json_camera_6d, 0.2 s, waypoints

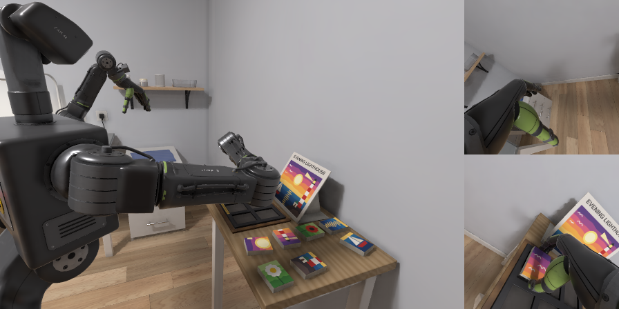R 76 134 927, -3 95 30, 93 -8 35, 66, tips 16 5 125, 24 86 126, 7 86 125, -10 43 56, -22 42 51. L -422 -199 1045, -3 95 30, -59 23 -78, 96, tips 15 12 123, 21 -106 124, 4 -106 125, -13 -107 122, -28 -104 102. Base. Camera 447, 3 -95 -30
{"right": {"position": [0.076, 0.134, 0.927], "rotation": [-0.358, -0.297, 0.885, 0.933, -0.079, 0.351], "gripper": 0.066, "thumb": [0.016, 0.005, 0.125], "index": [0.024, 0.086, 0.126], "middle": [0.007, 0.086, 0.125], "ring": [-0.010, 0.043, 0.056], "little": [-0.022, 0.042, 0.051]}, "left": {"position": [-0.422, -0.199, 1.045], "rotation": [0.808, 0.202, -0.554, -0.589, 0.226, -0.776], "gripper": 0.096, "thumb": [0.015, 0.012, 0.123], "index": [0.021, -0.106, 0.124], "middle": [0.004, -0.106, 0.125], "ring": [-0.013, -0.107, 0.122], "little": [-0.028, -0.104, 0.102]}, "base": [0.000, 0.000, 0.000]}

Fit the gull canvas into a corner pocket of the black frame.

{"right": {"position": [0.076, 0.135, 0.927], "rotation": [-0.358, -0.296, 0.885, 0.933, -0.079, 0.351], "gripper": 0.052, "thumb": [0.016, 0.015, 0.125], "index": [0.023, 0.080, 0.125], "middle": [0.006, 0.080, 0.124], "ring": [-0.010, 0.043, 0.056], "little": [-0.022, 0.042, 0.051]}, "left": {"position": [-0.422, -0.199, 1.046], "rotation": [0.808, 0.203, -0.554, -0.589, 0.227, -0.776], "gripper": 0.096, "thumb": [0.015, 0.012, 0.123], "index": [0.021, -0.106, 0.124], "middle": [0.004, -0.106, 0.125], "ring": [-0.013, -0.107, 0.122], "little": [-0.028, -0.104, 0.102]}, "base": [0.000, 0.000, 0.000]}
